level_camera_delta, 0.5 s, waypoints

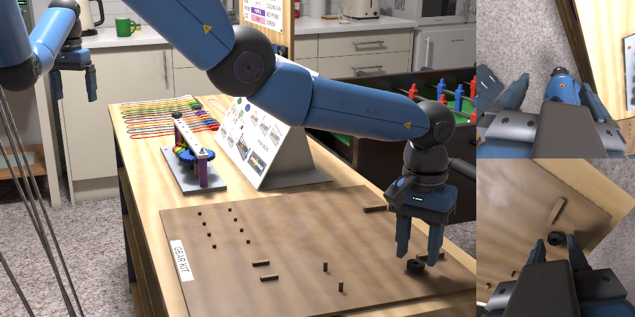R 288 481 858, 0 100 0, 81 0 -58, 41. L -444 350 1511, 0 100 0, 95 0 -32, 94. Base. Camera 524, -1 34 94, 100 3 0

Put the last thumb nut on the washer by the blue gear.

R500520500500500500500 L500500500 B500500500
